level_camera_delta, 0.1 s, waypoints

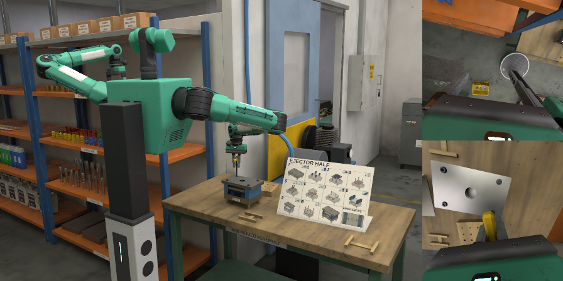R 121 577 1944, -2 100 -2, -95 -1 33, 15. L -536 131 2058, 0 100 0, 82 0 -58, 110. Base. Camera 773, -1 22 98, 100 4 0

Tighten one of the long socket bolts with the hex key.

R499500501500604500485 L500500500500500500500 B500500500
